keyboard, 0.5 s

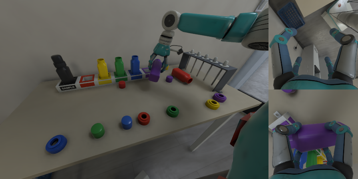R 127 217 487, -15 99 5, -84 -10 -53, 75, tips 0 -45 123, 43 0 123, 0 43 123, -42 0 123. L -425 14 -57, 0 100 -1, 81 1 59, 100, tips 0 57 123, 57 0 123, 0 -57 123, -57 0 123. Base. Head -36 38. Camera 339, 0 62 79, 100 0 0

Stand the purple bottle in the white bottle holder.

R> a8 r26 w46 i32 q10 j1 x15
